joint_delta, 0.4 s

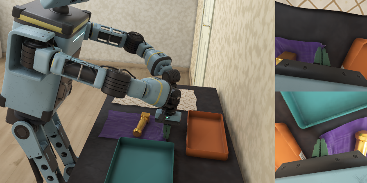R joints 94 12 -106 60 90 -69 -35, 562 -94 38, 0 1 -100, -99 10 0, 2. L joints 92 19 -102 64 85 -69 -48, 564 143 31, 1 0 -100, 100 -9 1, 2. Torso joints 487. Base. Camera 536 -1443 827, -8 92 -39, 99 11 5

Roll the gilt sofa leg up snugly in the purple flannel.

R583579495748494463698498 L551586501691492459560499 B500500500
